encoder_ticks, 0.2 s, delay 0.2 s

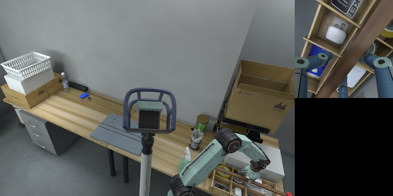R joints 72 30 100 13 48 -59, 140 -483 127, -1 0 -100, 93 -36 -1, 42, tips 0 -33 146, 25 12 146, -23 12 146. Torso joints 199. Base. Camera -594 204 1329, 80 2 -60, 6 -100 4
2862,2385,3183,2194,2596,1382,42,0,-33,146,25,12,146,-23,12,146,199,0,0,2048

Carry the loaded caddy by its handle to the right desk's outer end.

2862,2386,3182,2194,2597,1382,79,0,-48,146,42,23,147,-42,23,147,199,0,0,2048
